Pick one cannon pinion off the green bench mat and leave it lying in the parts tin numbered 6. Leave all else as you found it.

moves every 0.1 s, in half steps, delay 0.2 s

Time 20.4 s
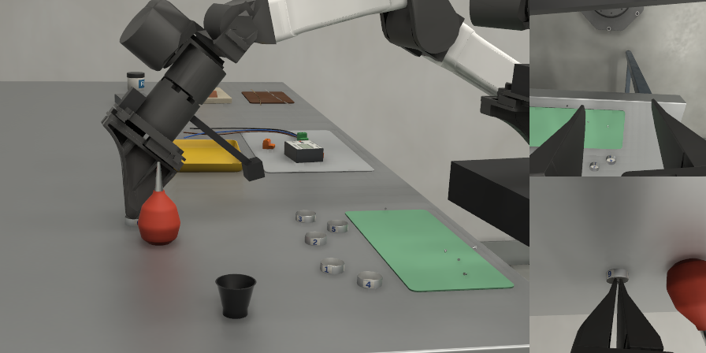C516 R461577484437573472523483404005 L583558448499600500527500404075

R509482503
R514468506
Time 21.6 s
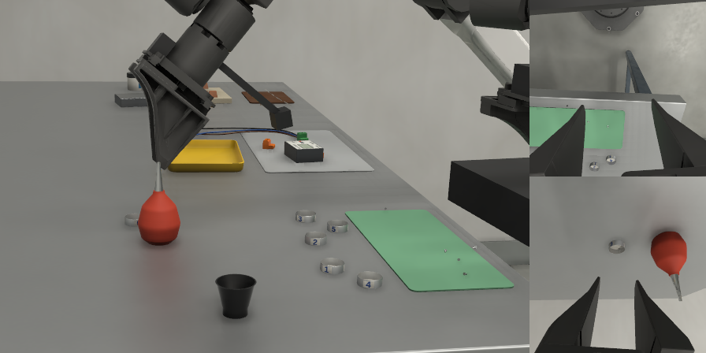C516 R470561487437573472523483404039 L583558448499600500527500404075

hold
hold
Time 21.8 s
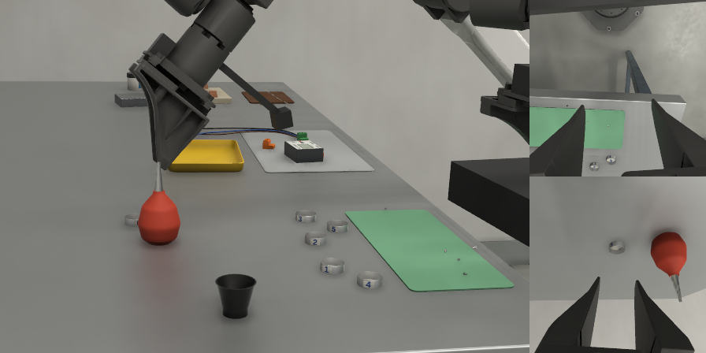C516 R470561487437573472523483404039 L583558448499600500527500404075

hold
hold
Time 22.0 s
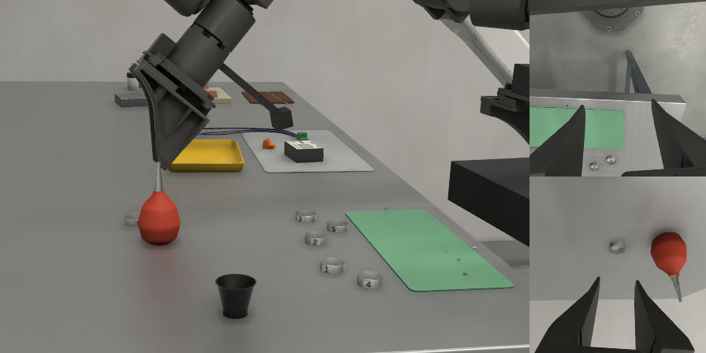C516 R470561487437573472523483404039 L583558448499600500527500404075

hold
hold
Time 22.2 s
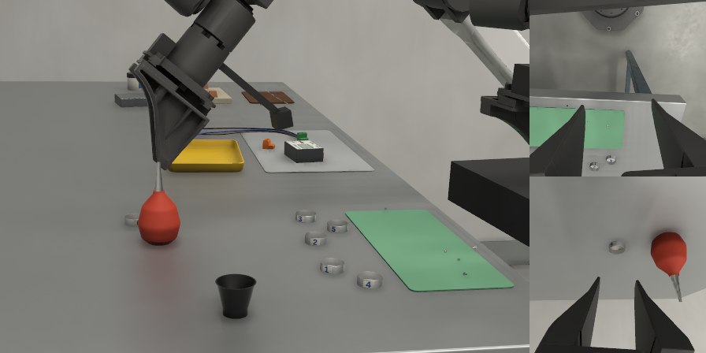C516 R470561487437573472523483404039 L583558448499600500527500404075

hold
hold
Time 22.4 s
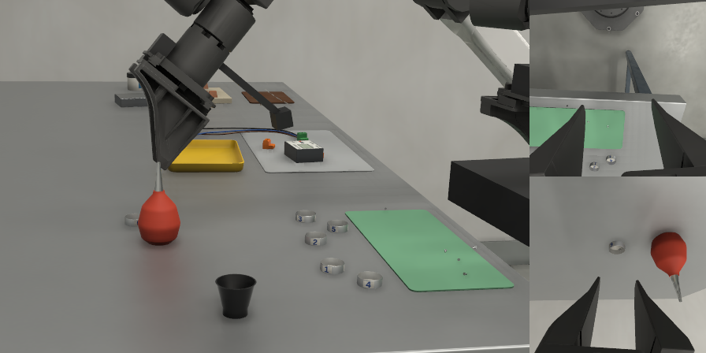C516 R470561487437573472523483404039 L583558448499600500527500404075

done
